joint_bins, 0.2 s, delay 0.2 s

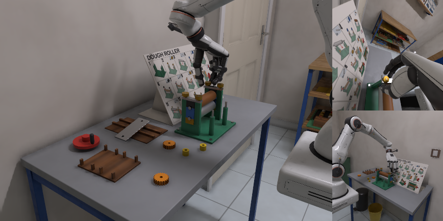R joints 0 20 95 -64 101 95, 568 -133 167, 0 0 -100, -45 -89 0, 34, tips 20 38 176, 34 95 178, 9 93 178, -14 57 88, -31 57 79. Torso joints 483. Base. Camera 52 881 496, 54 -76 -38, -81 -58 1

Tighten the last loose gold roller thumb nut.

128 125 126 126 134 123 58 128 128 128 128 128 128 128 128 128 128 128 130 127 129 129 128 128 128 128
